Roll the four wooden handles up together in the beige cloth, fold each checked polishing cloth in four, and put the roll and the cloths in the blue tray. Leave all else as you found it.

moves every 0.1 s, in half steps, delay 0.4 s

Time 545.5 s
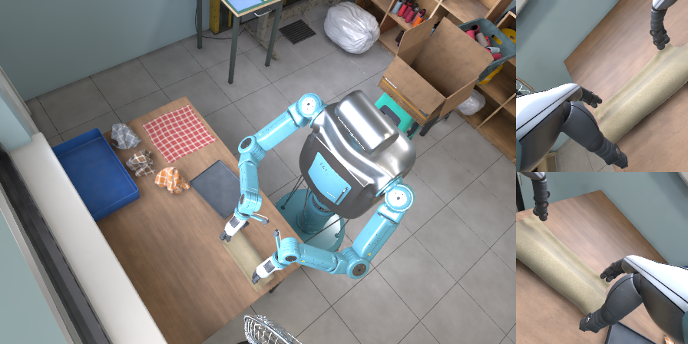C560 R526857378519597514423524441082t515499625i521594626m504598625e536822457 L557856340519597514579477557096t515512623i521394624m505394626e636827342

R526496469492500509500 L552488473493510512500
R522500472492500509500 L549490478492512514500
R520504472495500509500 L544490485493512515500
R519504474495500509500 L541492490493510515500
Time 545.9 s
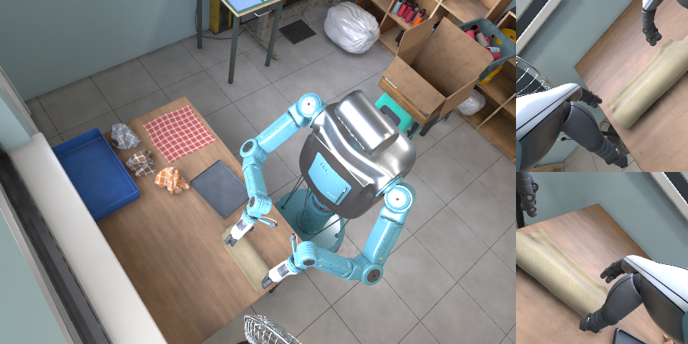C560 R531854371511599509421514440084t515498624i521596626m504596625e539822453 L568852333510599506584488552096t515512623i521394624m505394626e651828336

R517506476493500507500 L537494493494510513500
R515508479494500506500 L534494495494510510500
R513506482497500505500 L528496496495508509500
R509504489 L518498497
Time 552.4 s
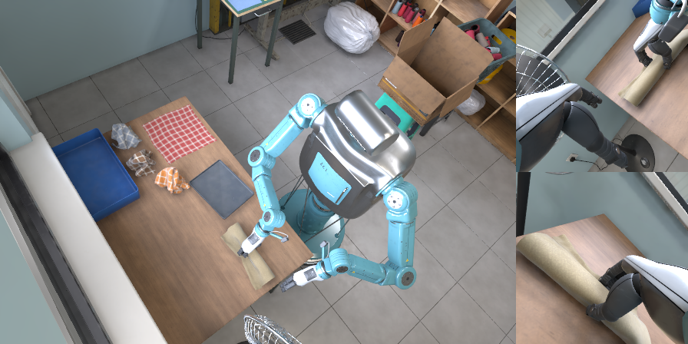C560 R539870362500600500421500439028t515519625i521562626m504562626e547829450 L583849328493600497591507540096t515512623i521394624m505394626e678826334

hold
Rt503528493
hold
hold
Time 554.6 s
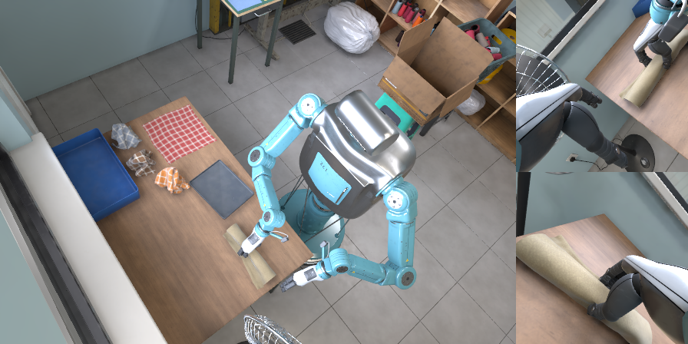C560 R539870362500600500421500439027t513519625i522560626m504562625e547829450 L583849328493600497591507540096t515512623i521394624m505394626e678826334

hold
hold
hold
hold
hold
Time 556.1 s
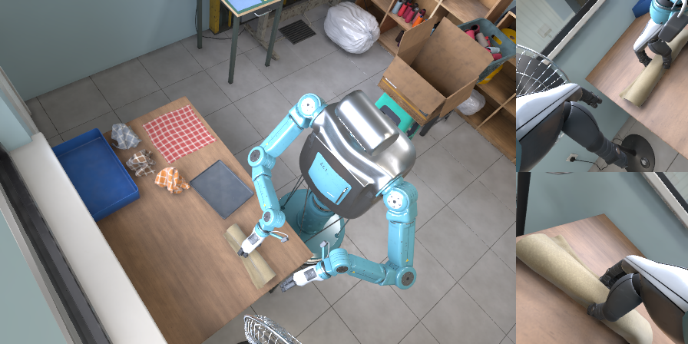C560 R539870362500600500421500439027t513519625i522560626m504562625e547829450 L583849328493600497591507540096t515512623i521394624m505394626e678826334

R499474502
R497474501
R498472503500496500500
R499474509500494500500
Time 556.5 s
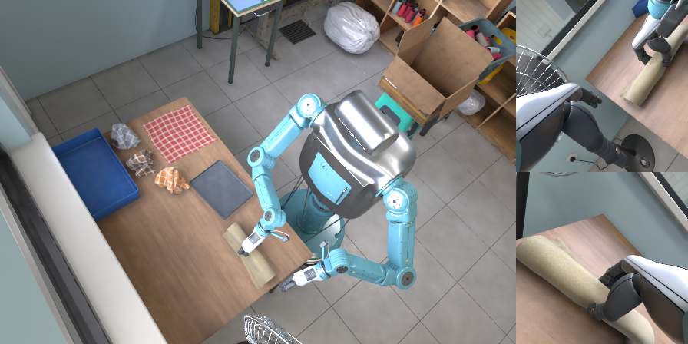C560 R539867362500600500420500439027t513519625i522560626m504562625e546828449 L583849328493600497591507540096t515512623i521394624m505394626e678826334

R498478515500494500500
R495480523500494500500
R493480526500494500500e478494524
R495484527500494500500t504529492i498482493m500490496
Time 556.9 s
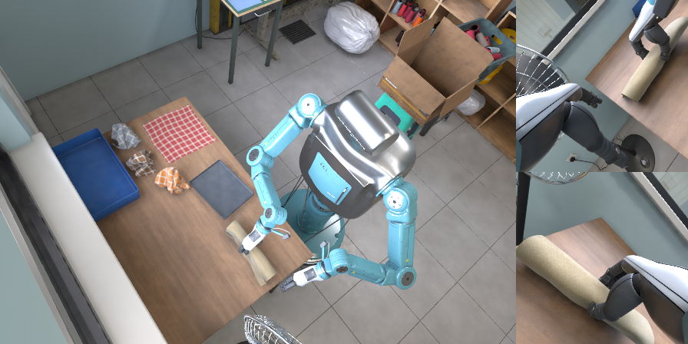C560 R539861363500600500422500438027t513519625i522560626m504562625e545826450 L583849328493600497591507540096t515512623i521394624m505394626e678826334

R495486527500494500500
R495490527501496498500
R496492526501496498500
R495494523
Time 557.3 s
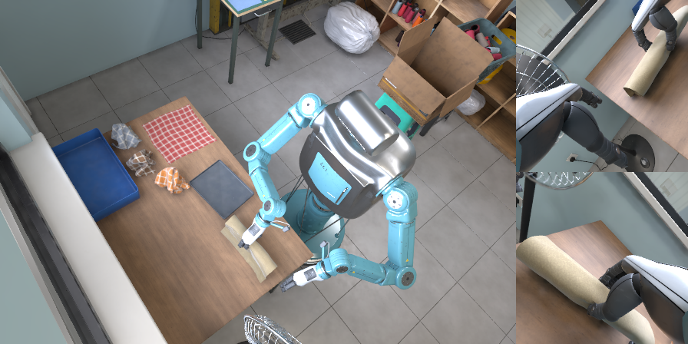C560 R538857369499600500425499434027t513519625i521560626m504562625e541826455 L583849328493600497591508540096t515512623i521394624m505394626e678826334

R498496515500498500500
hold
R500500500
hold
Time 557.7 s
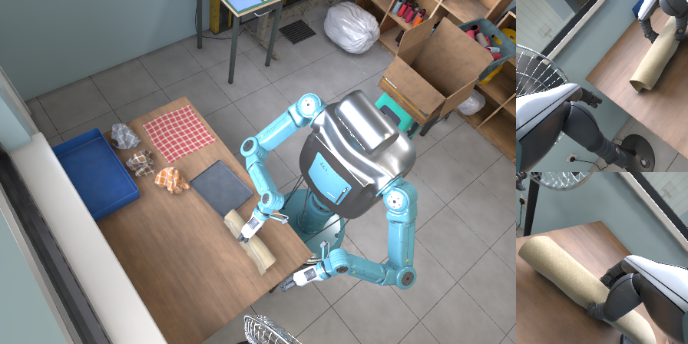C560 R537855374500600500427500432027t514520625i520561626m504562625e538826460 L583849328493600497591507540096t515512623i521394624m505394626e678826334

hold
hold
hold
hold
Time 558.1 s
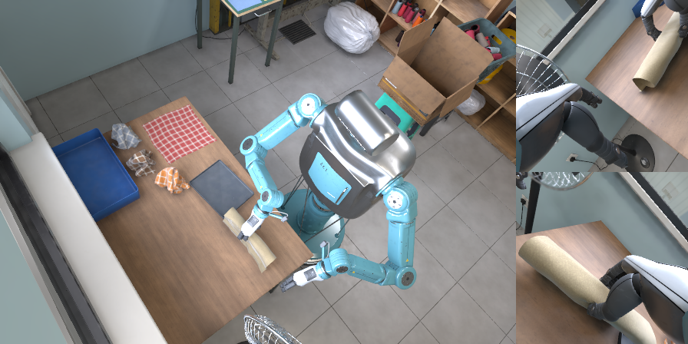C560 R537855375500600500427500431027t514520625i520561626m504562625e538826461 L583849328493600497591507540096t515512623i521394624m505394626e678826334

hold
hold
hold
hold
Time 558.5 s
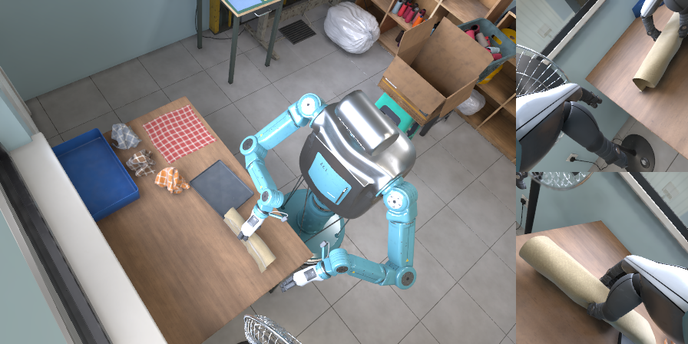C560 R537855375500600500427500431027t514520625i520561626m504562625e538826461 L583849328493600497591507540096t515512623i521394624m505394626e678826334

hold
hold
hold
hold
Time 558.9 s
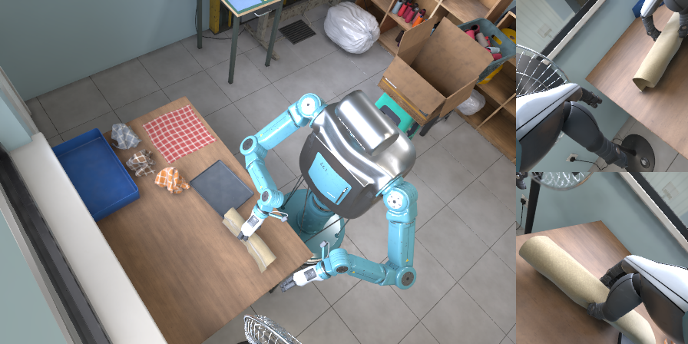C560 R537855375500600500427500431027t514520625i520561626m504562625e538826461 L583849328493600497591507540096t515512623i521394624m505394626e678826334

hold
hold
hold
hold
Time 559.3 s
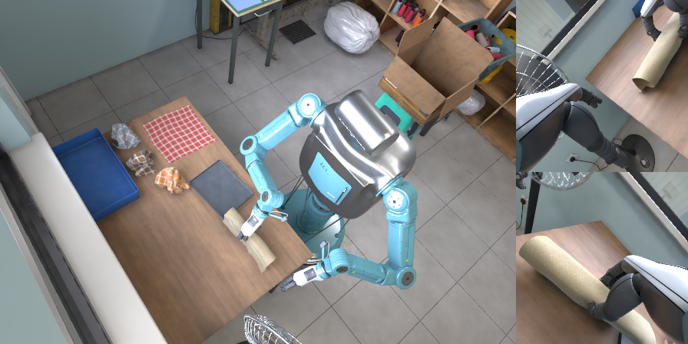C560 R537855375500600500427500432027t514520625i520561626m504562625e538826461 L583849328493600497591507540096t515512623i521394624m505394626e678826334

hold
hold
hold
hold
hold
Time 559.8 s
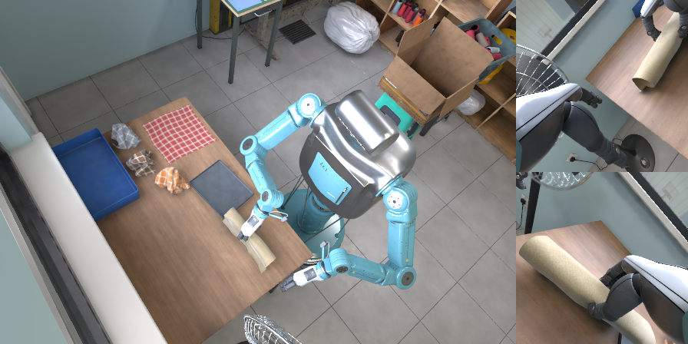C560 R537855375500600500427500432027t514520625i520561626m504562625e538826461 L583849328493600497591507540096t515512623i521394624m505394626e678826334

hold
hold
hold
hold
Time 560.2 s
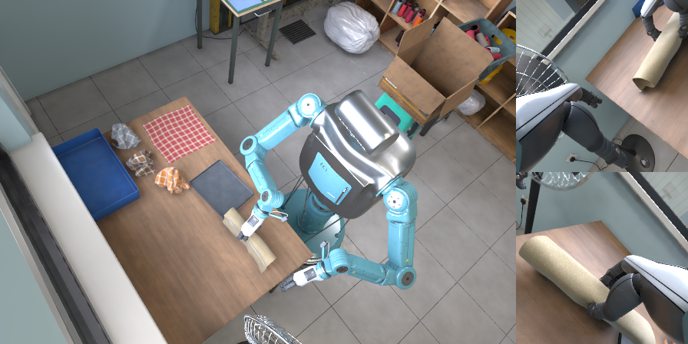C560 R537855375500600500427500432027t514520625i520561626m504562625e538826461 L583849328493600497591507540096t515512623i521394624m505394626e678826334

hold
hold
hold
hold
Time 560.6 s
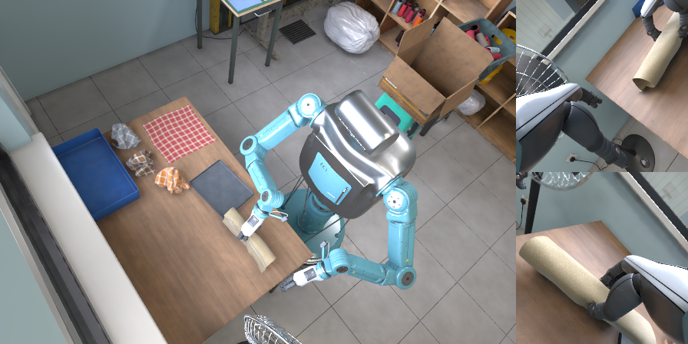C560 R537855375500600500427500432027t514520625i520561626m504562625e538826461 L583849328493600497591507540096t515512623i521394624m505394626e678826334

hold
hold
hold
hold
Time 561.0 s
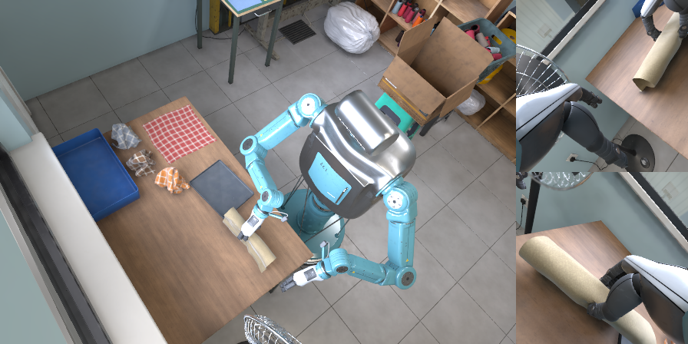C560 R537855375500600500427500432027t514520625i520561626m504562625e538826461 L583849328493600497591507540096t515512623i521394624m505394626e678826334

hold
hold
hold
hold
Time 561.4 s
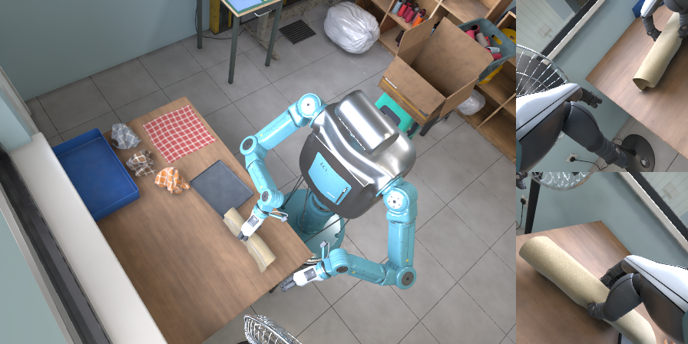C560 R537855375500600500427500432027t514520625i520561626m504562625e538826461 L583849328493600497591507540096t515512623i521394624m505394626e678826334

hold
hold
hold
hold
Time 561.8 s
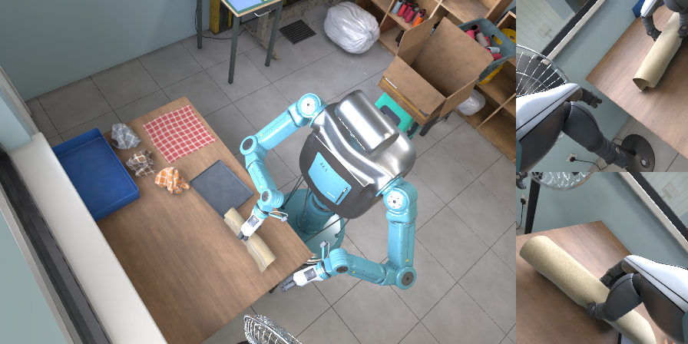C560 R537855375500600500427500432027t514520625i520561626m504562625e538826461 L583849328493600497591507540096t515512623i521394624m505394626e678826334

hold
hold
hold
hold
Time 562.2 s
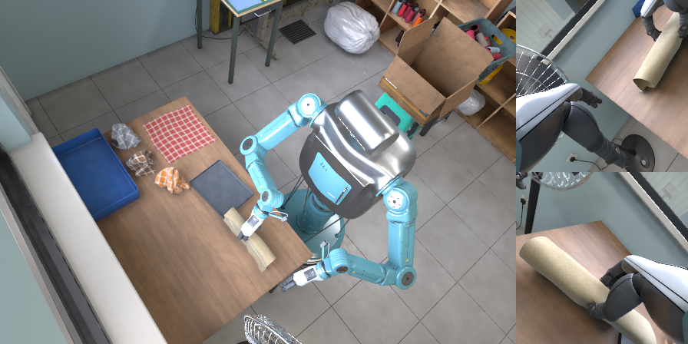C560 R537855375500600500427500432027t514520625i520561626m504562625e538826461 L583849328493600497591507540096t515512623i521394624m505394626e678826334

hold
hold
hold
hold
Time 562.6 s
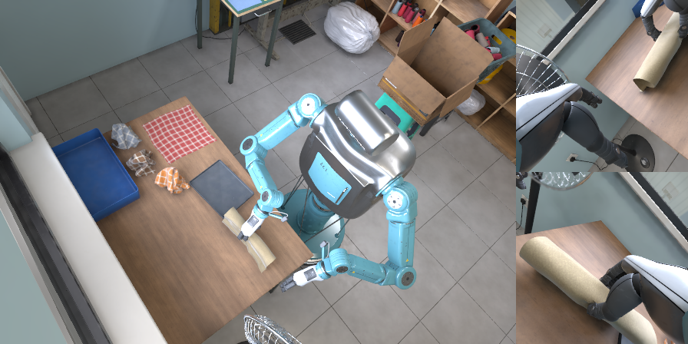C560 R537855375500600500427500432027t514520625i520561626m504562625e538826461 L583849328493600497591507540096t515512623i521394624m505394626e678826334

hold
hold
hold
hold
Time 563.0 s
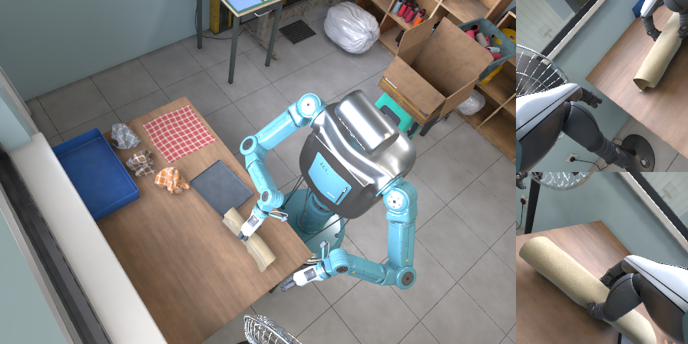C560 R537855375500600500427500432027t514520625i520561626m504562625e538826461 L583849328493600497591507540096t515512623i521394624m505394626e678826334

hold
hold
hold
hold
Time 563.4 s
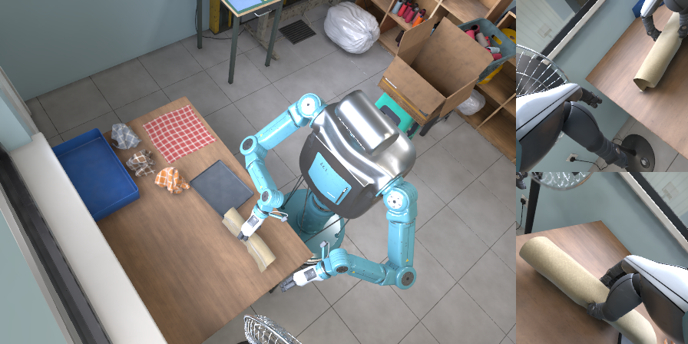C560 R537855375500600500427500432027t514520625i520561626m504562625e538826461 L583849328493600497591507540096t515512623i521394624m505394626e678826334

hold
hold
hold
hold
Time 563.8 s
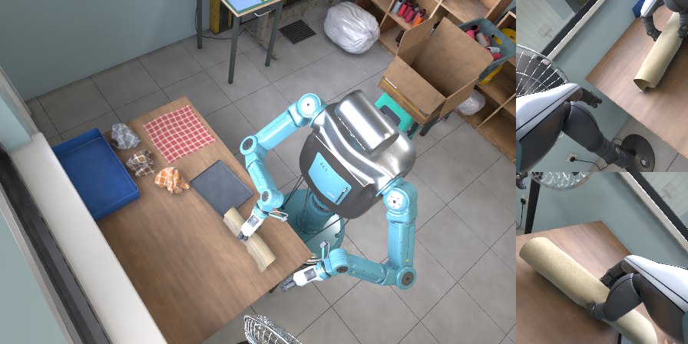C560 R537855375500600500427500432027t514520625i520561626m504562625e538826461 L583849328493600497591507540096t515512623i521394624m505394626e678826334

R495494516500494500500
R490490531500488500500
R487488539500486500500
R488488542500484500500
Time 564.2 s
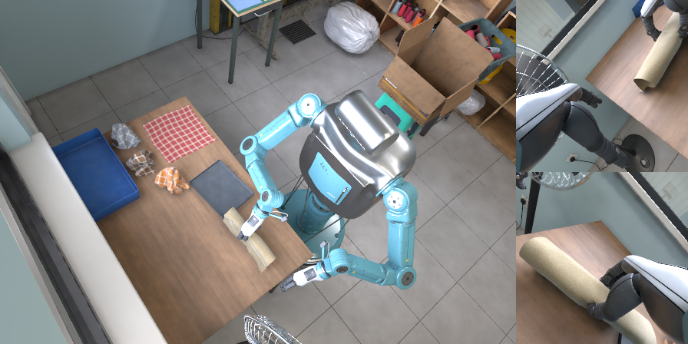C560 R537855375500600500427500432027t514520625i520561626m504562625e538826461 L583849328493600497591507540096t515512623i521394624m505394626e678826334

R488486542500484500500
R485488543501484498500
R483490546501482498500
R482492548500482500500e478480562
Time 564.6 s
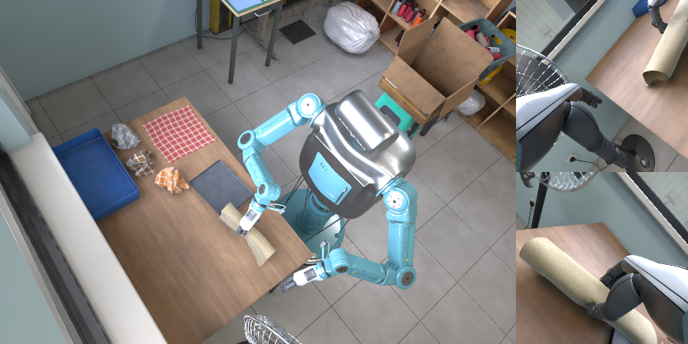C560 R534853382499600500434500425027t514520625i520561626m504562625e534825470 L583849328493600497591508540096t515512623i521394624m505394626e678826334

R482494552500480500500
R479496553500478500500
R479498557500478500500
R478498562501476498500
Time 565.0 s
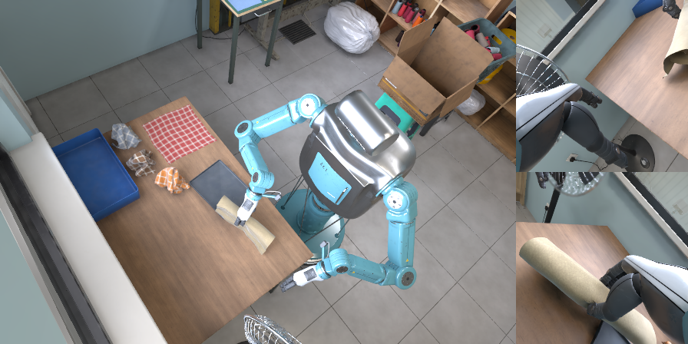C560 R531851392500600500445500417027t514520625i520561626m504562625e530823482 L583849328493600497591507540096t515512623i521394624m505394626e678826334

R476498565501474498500
R475498567500474500500
R473498570500474500500
R470500571501472498500
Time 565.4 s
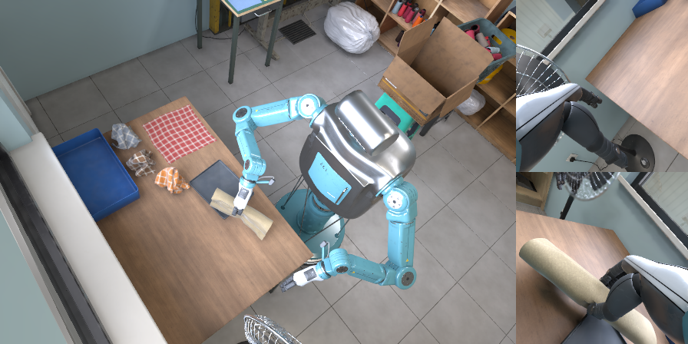C560 R526850405499600500460500408027t514520625i520561626m504562625e528817498 L583849328493600497591508540096t515512623i521394624m505394626e678826334

R469500573501472498500
R466500573500472500500
R464500574500470500500
R460500572501470498500
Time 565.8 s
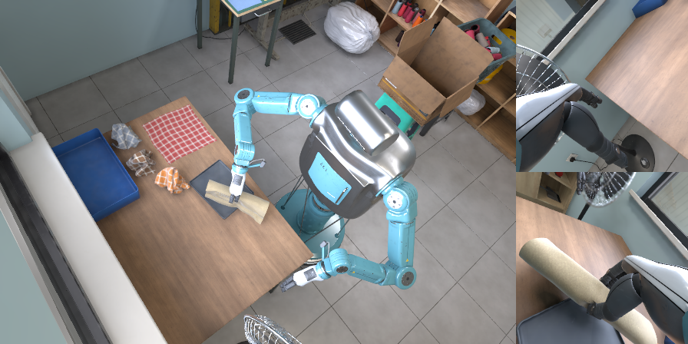C560 R521850420500600500479500402027t514520625i520561626m504562625e528807515 L583849328493600497591508540096t515512623i521394624m505394626e678826334

R458498568501472498500
R456498564500472500500
R456500564500472500500
R457500562500474500500
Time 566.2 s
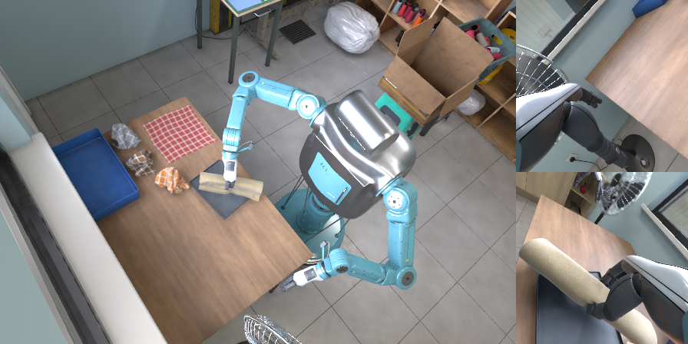C560 R513850435500600500501500400026t514520625i520561626m504562625e531797527 L583849328493600497591508540096t515512623i521394624m505394626e678826334

R457500562500474500500
R458502561500474500500
R460502557500476500500
R460502553502478501500
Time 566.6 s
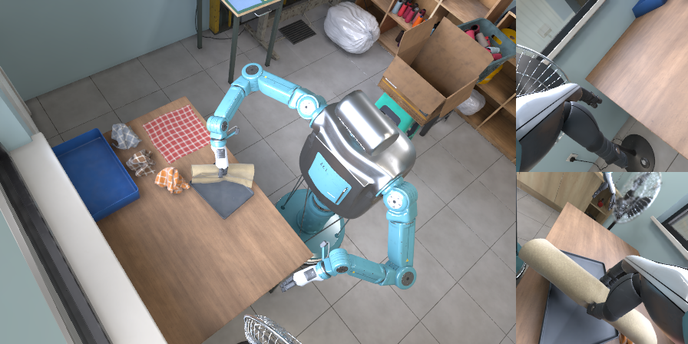C560 R503850449500600500520500402026t514520625i520561626m504562625e533792532 L583849328493600497591507540096t515512623i521394624m505394626e678826334

R462502550502478501500
R463504548502480501500
R465502544502482501500
R468502541503482499500
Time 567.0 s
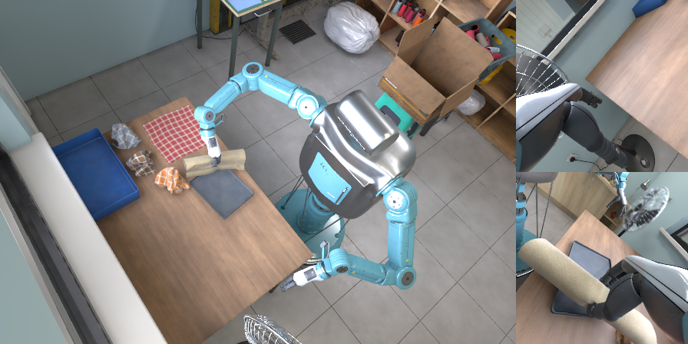C560 R494850462500600499538499407026t514520625i520561626m504562625e533792531 L583849328493600497591508540096t515512623i521394624m505394626e678826334

R470502538502482501500
R471504536500484500500
R474508534500488500500
R476512532502492501500
